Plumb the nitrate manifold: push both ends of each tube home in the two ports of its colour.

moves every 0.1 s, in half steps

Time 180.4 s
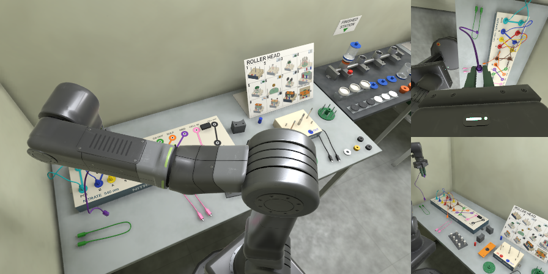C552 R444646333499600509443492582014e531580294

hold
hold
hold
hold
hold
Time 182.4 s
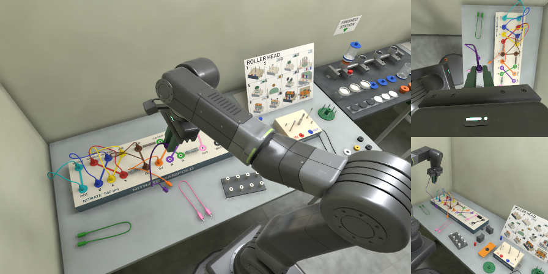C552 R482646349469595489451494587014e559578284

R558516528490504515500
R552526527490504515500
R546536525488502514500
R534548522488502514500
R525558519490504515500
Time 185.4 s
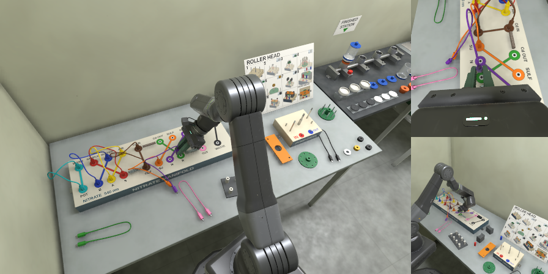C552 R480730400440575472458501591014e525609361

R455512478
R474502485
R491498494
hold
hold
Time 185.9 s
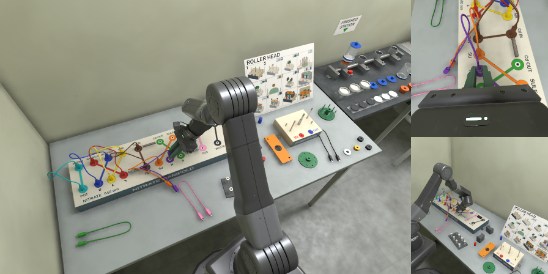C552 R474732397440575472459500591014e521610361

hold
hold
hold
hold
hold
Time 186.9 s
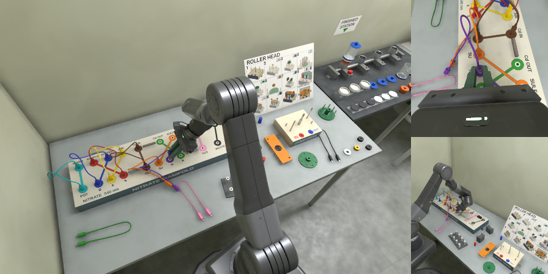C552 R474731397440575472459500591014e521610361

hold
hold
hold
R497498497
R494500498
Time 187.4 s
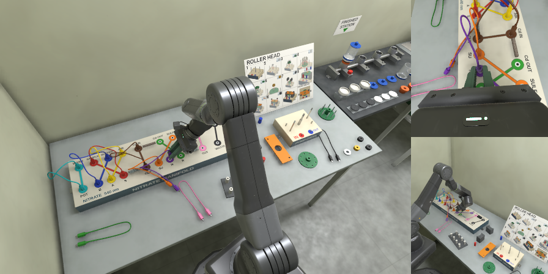C552 R473731397440575472459500591014e521610361

R496506499
R499512497
R501516498
R501520496
R501524498
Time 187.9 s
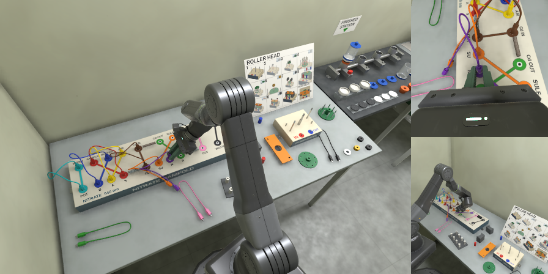C552 R473734397440575472459500591014e520612362

R501530498
R501536498
R501538498
R501534498
R501530498
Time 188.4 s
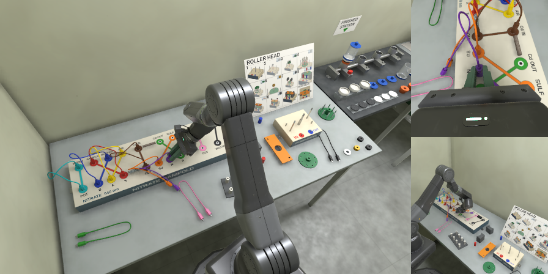C552 R473736397437573472458500591014e520614365

R499514497
R499498497
R499494497
R501492498
hold
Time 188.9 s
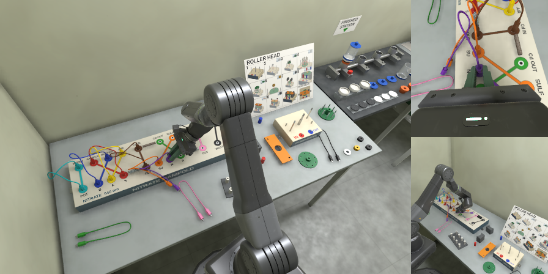C552 R473736397440575472459501591014e519613363

hold
hold
hold
R501496498
R501498498499500502510
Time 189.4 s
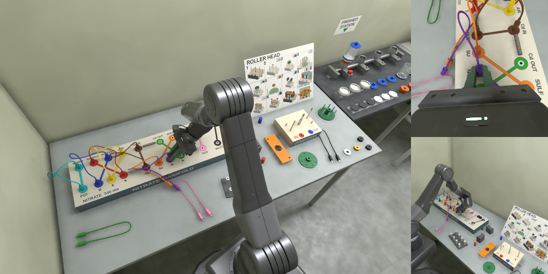C552 R473736397440575472459500591014e519613363

hold
hold
hold
R504496500
R523478501
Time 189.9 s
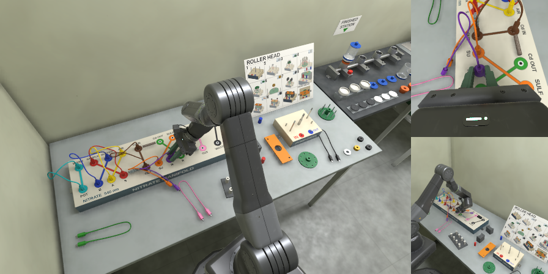C552 R473736397440575472459500591024e520613363

R543458500498504499500
R548462489490516498500
R542476476484526496500
R534488470481530494500
R526492472479530494500
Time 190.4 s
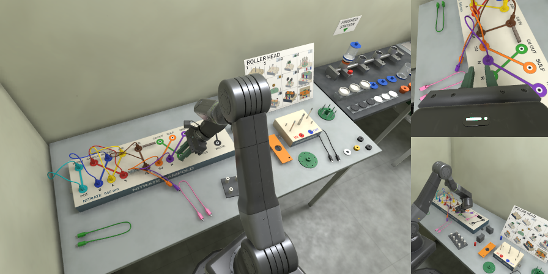C552 R484728394437574475475511596024e528605358

R522496472478530495500
R521498470478528495500
R519498469476528495500
R515498467476528495500
R511500463476528495500
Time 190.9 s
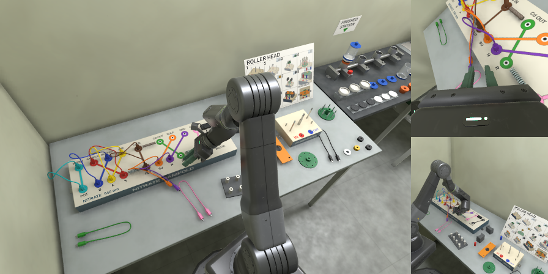C552 R489728386434571477503533594024e532602355

R506500459474528494500
R496500457474526494500
R485500457474526494500
R475502460473524493500
R470502462473524493500
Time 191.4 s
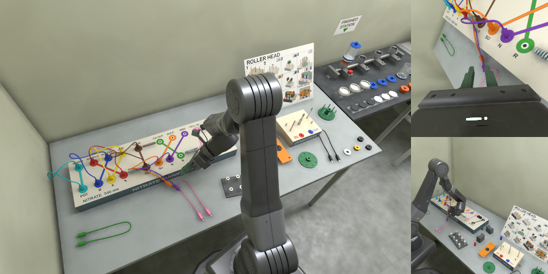C552 R487728375432569477528554580024e531600352

R463502463473524493500
R460500465473524493500
R457500468473524493500
R454500470474524494500
R451502472474526494500
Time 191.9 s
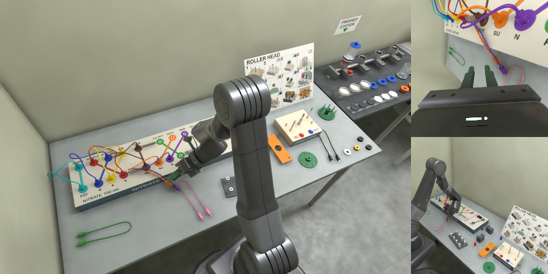C552 R475729367431567475548569554024e524600349

R453502472473526493500
R454500470473524493500
R453500472473524493500
R453500472473524493500
R453500472473524491500
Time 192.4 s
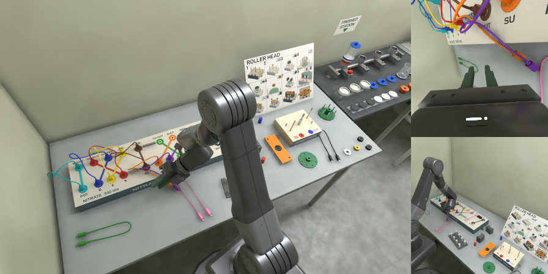C552 R463729360429566474561575525024e515601347

R453502472473524491500
R451502472473524493500
R453500472473524493500
R453500472473524493500
R453500472474524494500
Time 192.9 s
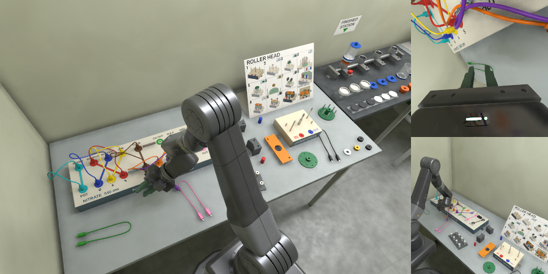C552 R449730353428564474568572490024e507603343

R453502472473524493500
R456500471473524493500
R455500473473524493500
R455502473473524493500
R456504471473524493500
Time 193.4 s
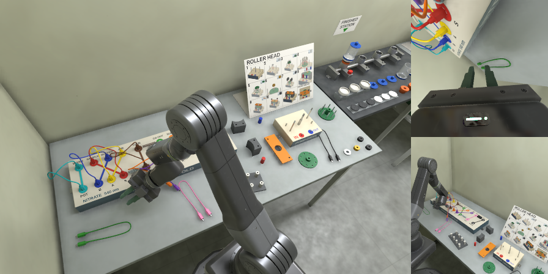C552 R434731345426562474566559453024e500605339

R458506470473524493500
R458504470473522493500
R458506470471522492500
R460508471471522492500
R463510470471522491500
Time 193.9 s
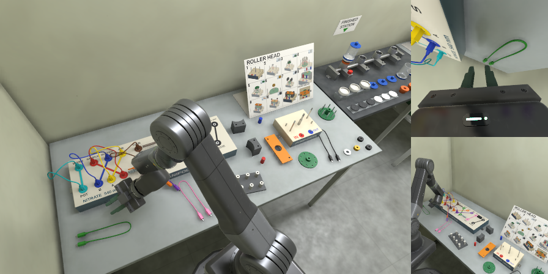C552 R422733337425560473556538426024e492608335

R463508468471522491500
R464510466473522491500
R465512469473524493500
R466514467471522492500
R469516466473520491500
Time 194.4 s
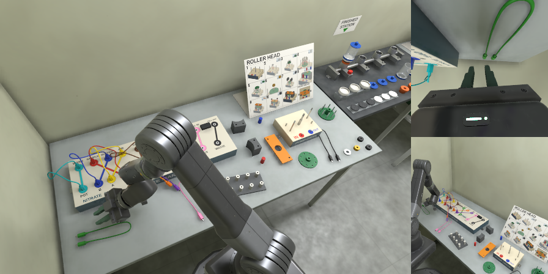C552 R412737329424559473540511409024e484612330

R469518464481512493500
R470516466488504497500
R483510478494500500500
hold
hold
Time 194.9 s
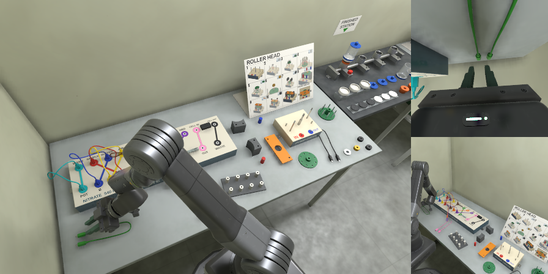C552 R405740322424559471535500406024e479616327

hold
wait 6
R502496501
hold
hold
hold
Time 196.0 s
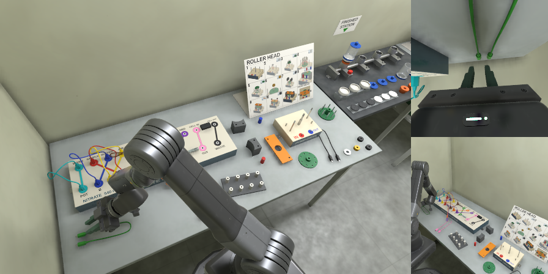C552 R405740322424559471535500406024e479616328

R483510493499502502500
R467522487498502506500
R465534486497502507500
R471536491497502507500
R485530494499502504500
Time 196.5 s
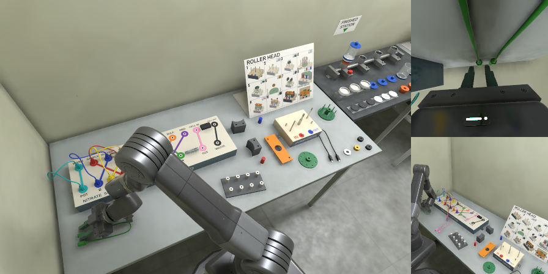C552 R398747320421555471534499406024e472625329

R495522496
R501510498
hold
hold
R503498499500500500476
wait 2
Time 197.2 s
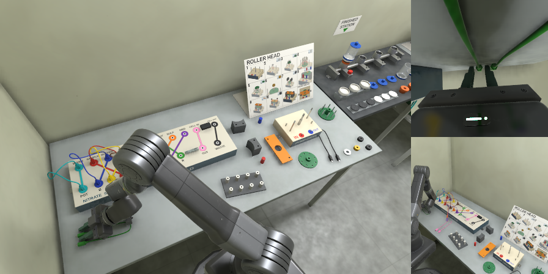C552 R397750320421555472533500406024e470627329

hold
hold
hold
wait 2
R508468501503498503500
R514436502505496504500
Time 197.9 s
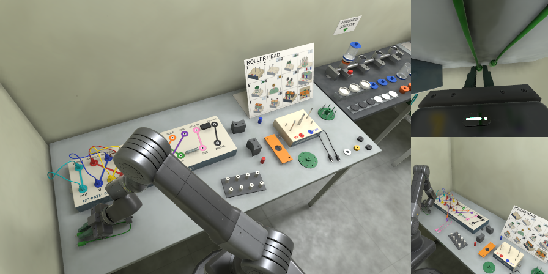C552 R398746320421554472534501406014e471625329

R519426501513488510500
R521432502523480513500
R521440502524478514500
R519444501524476516500
R521448502524476516500
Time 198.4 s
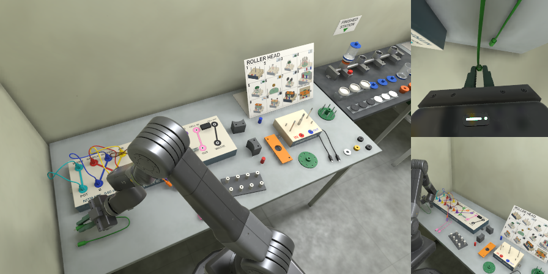C552 R403729320420550467550525417014e482612326

R521448502526476517500
R521450502526478515500
R522450500526478515500
R519448501526478517500
R519450501526478517500
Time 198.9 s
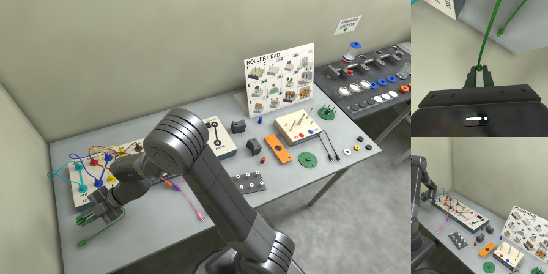C552 R408715321420547463559552438014e491603324

R521452502526478517500
R522450500526478517500
R520450499526478517500
R519452501527480518500
R519452501527480518500
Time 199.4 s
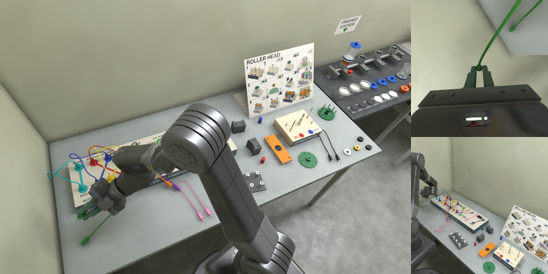C552 R413702321421545458559573467014e501596320

R522452500526480517500
R522452500526480517500
R519452501527480518500
R519452501527480518500
R520454499527480518500
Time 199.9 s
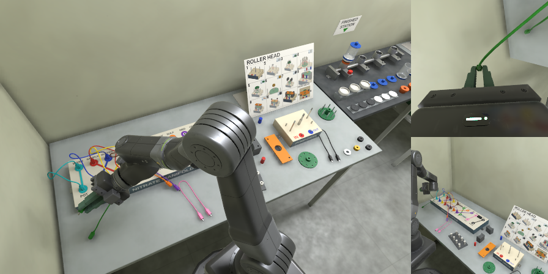C552 R417691321422544455551586495014e511590316

R521454502527480518500
R521454502527482518500
R523454503528482516500
R526456504528482516500
R530458506528482516500
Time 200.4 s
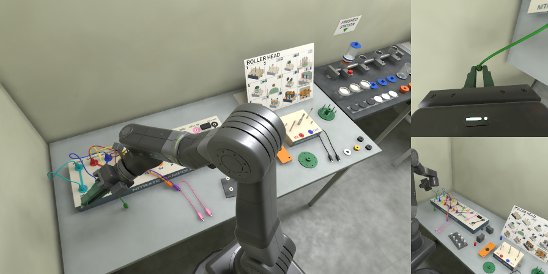C552 R424678322424544453533589530014e521585310

R532460506530482516500
R537462509530482516500
R542464513529484514500
R548472515532484513500
R555480520532484511500
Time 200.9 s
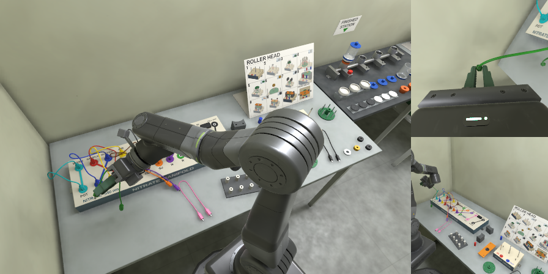C552 R435669326425548455515579560014e533581304

R559488524531482508500
R563496525531482508500
R564500528534482507500
R566500529534482507500
R566500529533482505500
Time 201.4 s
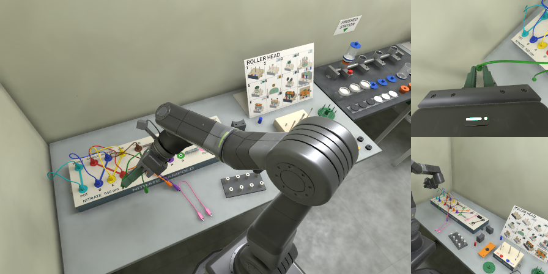C552 R453668333429556458497557582014e542579299

R565500531533482505500
R567500531533482505500
R569500532532480502500
R568500534532480502500
R568500534532480500500
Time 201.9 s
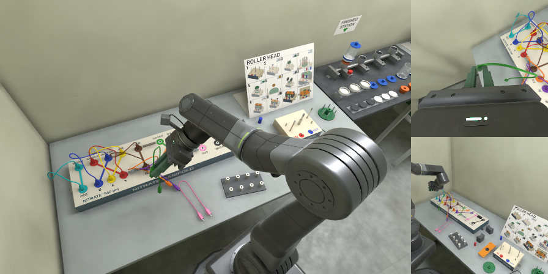C552 R472668342434566465480530593014e549578294

R572500536530480499500
R574498536530478499500
R573500538529476497500
R575500539530476495500
R580506543526480493500
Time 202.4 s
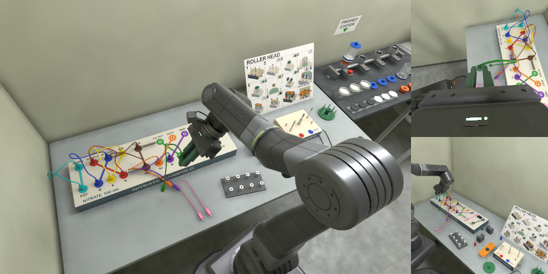C552 R490668351442576471462506592014e552578290

R583514545520484493500
R577532549509494493500
R564554550501504496500
R535580542499506497500
R505596536
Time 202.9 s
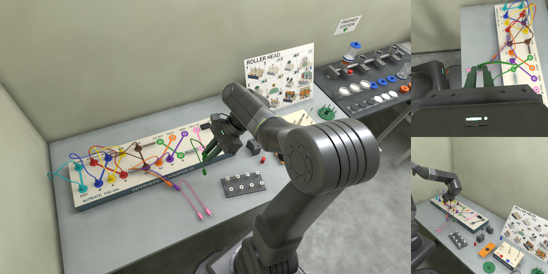C552 R508682364446580475458500591014e549579301

R484598541
R477592551
R475584563
R475576572
R476572576
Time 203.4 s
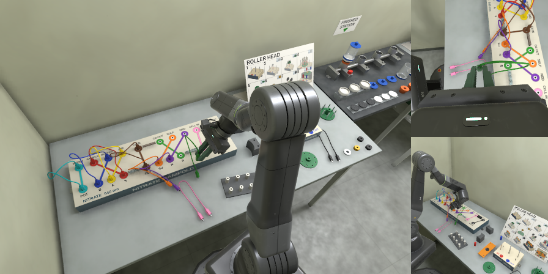C552 R502706381447581474458501591014e540587331

R474570576
R472574569
R471578562
R462578551
R451570541
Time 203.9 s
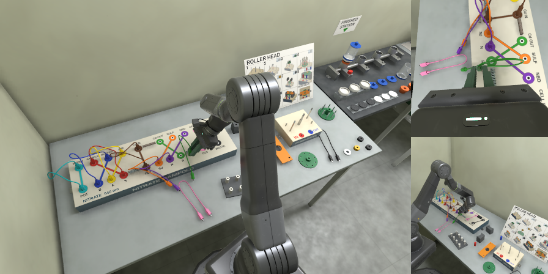C552 R494727398447581474458501591014e531603356

R444544531
R450516523
R470502511
hold
hold
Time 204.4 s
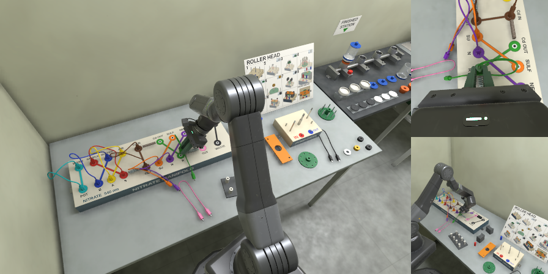C552 R485732403446581475458500591014e525609361

hold
hold
hold
hold
hold
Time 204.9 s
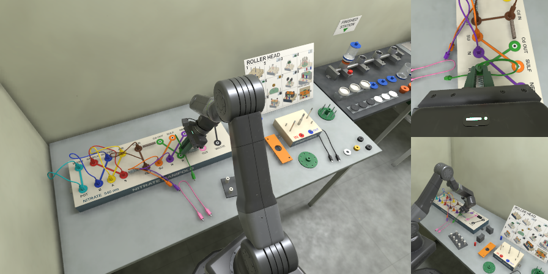C552 R485732403446581475458500591014e525609361

hold
R499500497
hold
hold
R500498496
hold
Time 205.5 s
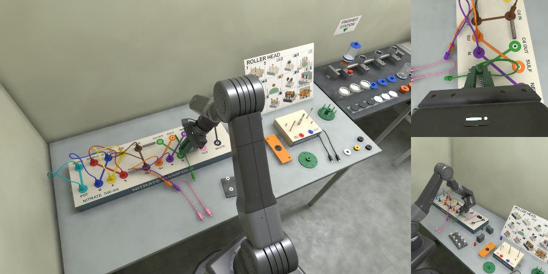C552 R485732403446581475458500591014e525609361

R501494496
R507474488
R514452476
R520436467
R521430463
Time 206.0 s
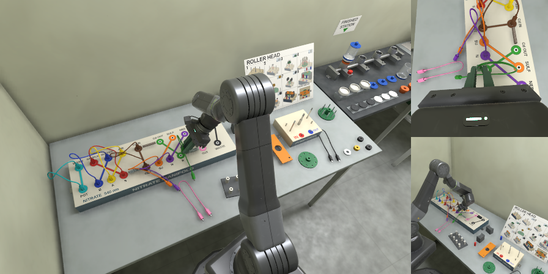C552 R488721397446581475458500591014e528602354

R522430461
R523432460
R524436456
R528438453
R530442447
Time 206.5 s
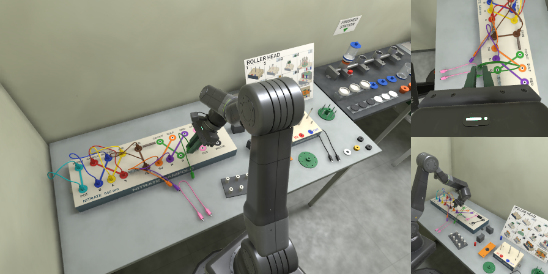C552 R494705387446581475458500591014e535590337

R531446446
R531448444
R533448444
R533448444
R531448446
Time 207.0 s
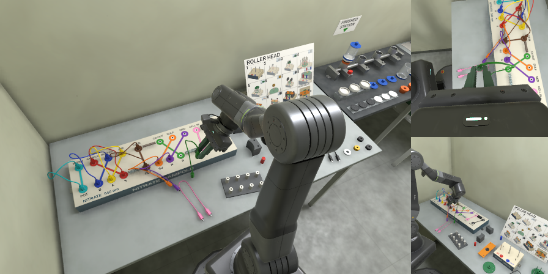C552 R503689371446581476459500591014e544582316

R528442451
R524436458
R517430468
R513426479
R506434490
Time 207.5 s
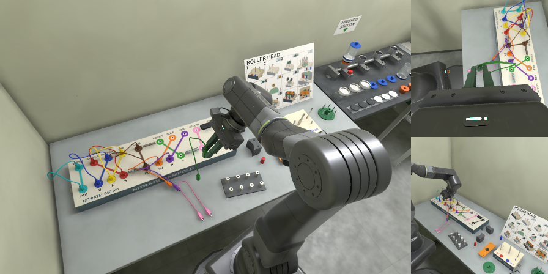C552 R508673362447581476458500591014e550578296

R501448496
R499470497
hold
hold
hold
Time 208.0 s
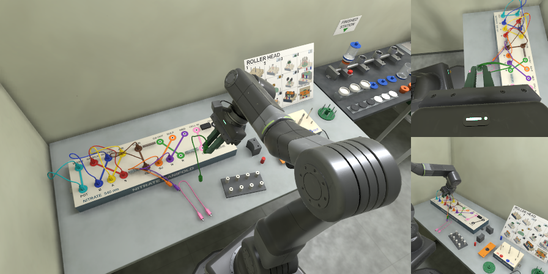C552 R509665361446581475458500591014e552578292

hold
R500500500
R499502502
hold
hold
